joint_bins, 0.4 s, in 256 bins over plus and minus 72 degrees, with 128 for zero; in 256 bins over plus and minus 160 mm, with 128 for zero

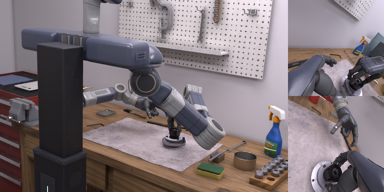R joints 49 53 -80 96 65 -67 -21, 484 -104 79, 0 -1 -100, 52 85 -1, 53, tips 15 13 124, 24 81 126, 6 81 126, -10 40 66, -21 39 59. L joints 44 37 -65 79 91 -54 7, 524 20 118, -27 -84 -47, -95 30 0, 93, tips 15 7 124, 24 -101 125, 7 -101 125, -10 -40 66, -22 -39 59. Torso joints 680. Base. Camera -932 -956 677, 78 57 -26, 60 -80 4

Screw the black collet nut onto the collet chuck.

102 143 138 86 174 94 34 141 128 128 128 128 128 128 128 128 128 128 128 128 128 128 128 128 128 128 128 128 128 128 248 128 128 128 128 128 128 128 128 128 128 128 128 128 128 128 128 128 128 128
